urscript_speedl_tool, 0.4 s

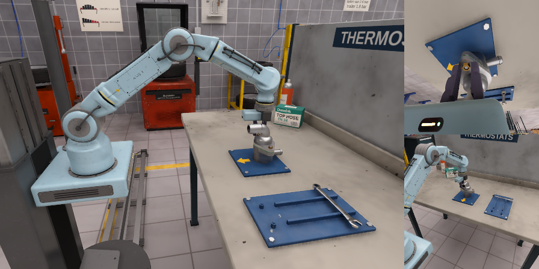R 226 343 831, 0 100 0, 100 0 6, 20. Base. Camera 440, 0 39 92, 100 0 0

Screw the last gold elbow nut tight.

speedl(in_tool([0.005, -0.007, 0.001, 0.00, 0.00, -0.63]), a=5)
rq_move(255)
set_base([0.000, 0.000, 0.000])
